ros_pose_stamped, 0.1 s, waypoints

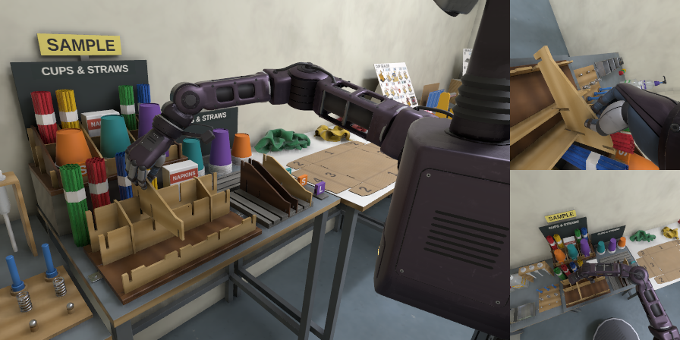R 606 -8 144, 38 -12 -92, 5 99 -10, 1, tips 13 31 104, 18 46 105, 3 43 105, -10 40 102, -24 40 91. Base. Camera 116 448 452, 41 -82 -39, -88 -47 5
pose: {position: {x: 0.6063, y: -0.0079, z: 0.1442}, orientation: {x: 0.017, y: 0.979, z: -0.056, w: 0.194}}
gripper: {position: 0.0009}
thumb: {thumb_x: 0.0134, thumb_y: 0.0311, thumb_z: 0.1044}
index: {index_x: 0.0179, index_y: 0.0459, index_z: 0.1054}
middle: {middle_x: 0.0035, middle_y: 0.0432, middle_z: 0.1047}
ring: {ring_x: -0.0101, ring_y: 0.0398, ring_z: 0.1024}
little: {little_x: -0.0235, little_y: 0.0399, little_z: 0.0913}
base: {forward: 0.0000, left: 0.0000, turn_left: 0.000}

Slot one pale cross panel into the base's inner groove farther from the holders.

pose: {position: {x: 0.6063, y: -0.0081, z: 0.1364}, orientation: {x: 0.017, y: 0.979, z: -0.056, w: 0.194}}
gripper: {position: 0.0002}
thumb: {thumb_x: 0.0131, thumb_y: 0.0405, thumb_z: 0.1012}
index: {index_x: 0.0171, index_y: 0.0397, index_z: 0.1033}
middle: {middle_x: 0.0038, middle_y: 0.0423, middle_z: 0.1038}
ring: {ring_x: -0.0103, ring_y: 0.0383, ring_z: 0.1017}
base: {forward: 0.0001, left: -0.0002, turn_left: 0.000}
